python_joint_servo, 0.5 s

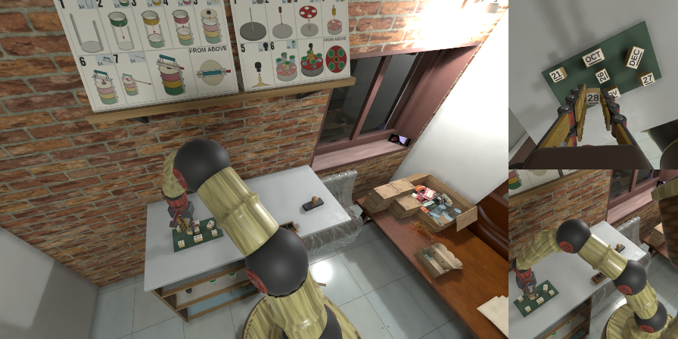R joints -12 32 20 91 0 36 47, 629 129 90, 1 0 -100, -58 -82 -1, 23. Torso joints 252. Camera 48 149 948, 60 -40 -69, -55 -83 1
arm.servo_j([-0.208, 0.560, 0.353, 1.582, 0.004, 0.629, 0.823])
arm.gripper.move(0.023)
torso.move(0.252)

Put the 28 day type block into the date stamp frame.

arm.servo_j([-0.040, 0.416, 0.421, 1.761, 0.010, 0.534, 0.542])
arm.gripper.move(0.017)
